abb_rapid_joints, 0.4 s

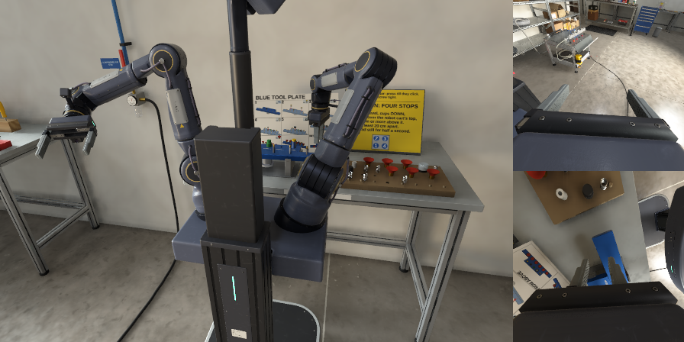R joints 11 20 32 100 -31 73 -42, 427 -170 137, 0 1 -100, -96 28 0, 36. L joints 113 -11 11 101 -58 89 -69, -169 475 297, -86 -32 -41, -35 94 0, 110. Torso joints 485. Base. Camera -784 -235 608, 86 24 -46, 24 -97 -4
T_ROB_R: MoveAbsJ [10.8,20.1,32.0,100.2,-30.6,72.5,-41.7], vmax, fine, tool0;
T_ROB_R: g_MoveTo 35.6;
T_ROB_L: MoveAbsJ [112.9,-11.0,11.2,101.1,-58.3,88.6,-68.8], vmax, fine, tool0;
T_ROB_L: g_MoveTo 110.0;
Set_torso [485.1];
Set_base [0.0,0.0,0.0];

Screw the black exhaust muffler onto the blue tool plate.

T_ROB_R: MoveAbsJ [20.6,16.8,32.5,104.0,-30.7,69.1,-68.1], vmax, fine, tool0;
Set_base [0.0,-0.2,0.0];
